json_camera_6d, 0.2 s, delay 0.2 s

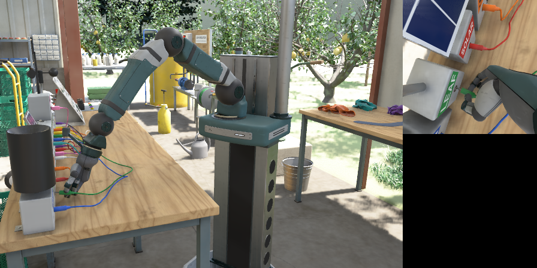R -403 184 1062, -26 73 -63, -23 59 77, 1, tips 18 35 106, 19 56 108, 6 46 62. Base. Camera 482, 1 -97 -25
{"arm": {"position": [-0.403, 0.184, 1.062], "rotation": [-0.938, -0.347, -0.010, -0.226, 0.590, 0.775], "gripper": 0.001, "thumb": [0.018, 0.035, 0.106], "index": [0.019, 0.056, 0.108], "middle": [0.006, 0.046, 0.062]}, "base": [0.000, 0.000, 0.000]}

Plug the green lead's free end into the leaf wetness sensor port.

{"arm": {"position": [-0.402, 0.186, 1.060], "rotation": [-0.938, -0.347, -0.010, -0.226, 0.589, 0.776], "gripper": 0.000, "thumb": [0.020, 0.049, 0.099], "index": [0.022, 0.041, 0.097], "middle": [0.006, 0.046, 0.062]}, "base": [0.000, 0.000, -0.001]}
